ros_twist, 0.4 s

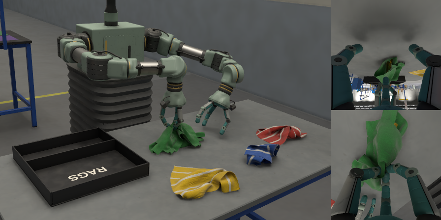R 528 -1 73, 0 0 -100, -100 6 0, 3, tips 0 -13 143, 11 2 143, -4 2 142. L 545 175 47, 0 -50 -87, 88 41 -24, 113, tips 0 64 147, 56 -32 147, -56 -32 147. Base. Camera 1646 -884 655, -75 57 -34, 59 81 4

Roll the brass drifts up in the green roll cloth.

right_twist: {linear: {x: 0.037, y: -0.002, z: -0.011}, angular: {x: 0.00, y: 0.00, z: 0.00}}
right_gripper: {position: 0.011}
right_thumb: {thumb_x: 0.000, thumb_y: 0.000, thumb_z: 0.000}
right_index: {index_x: 0.000, index_y: 0.000, index_z: 0.000}
right_middle: {middle_x: 0.000, middle_y: 0.000, middle_z: 0.000}
left_twist: {linear: {x: -0.002, y: 0.000, z: -0.001}, angular: {x: 0.00, y: 0.00, z: 0.00}}
left_gripper: {position: 0.113}
left_thumb: {thumb_x: 0.000, thumb_y: 0.000, thumb_z: 0.000}
left_index: {index_x: 0.000, index_y: 0.000, index_z: 0.000}
left_middle: {middle_x: 0.000, middle_y: 0.000, middle_z: 0.000}
cmd_vel: {linear: {x: 0.000, y: 0.000}, angular: {z: 0.000}}
